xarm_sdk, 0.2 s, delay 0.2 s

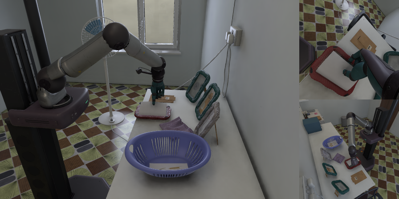R 465 286 56, 2 -42 -91, -10 90 -42, 7, tips 19 30 124, 21 60 126, 6 44 74, -10 40 66, -21 39 60. Camera 602 -779 617, -14 88 -45, 99 14 -2
arm.set_servo_cartesian([465.2, 285.9, 55.9, -155.0, -1.5, -174.5])
arm.set_gripper_position(63)
arm.move_thumb(19.2, 29.7, 124.4)
arm.move_index(20.8, 60.1, 125.8)
arm.move_middle(6.4, 43.6, 74.2)
arm.move_ring(-9.6, 40.1, 66.1)
arm.move_little(-21.1, 38.9, 59.7)

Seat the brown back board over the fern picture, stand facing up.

arm.set_servo_cartesian([465.2, 286.1, 55.9, -155.0, -1.5, -174.5])
arm.set_gripper_position(187)
arm.move_thumb(17.6, 15.2, 124.2)
arm.move_index(20.7, 60.2, 125.5)
arm.move_middle(6.3, 43.6, 74.7)
arm.move_ring(-10.0, 40.2, 66.6)
arm.move_little(-20.8, 38.9, 60.2)
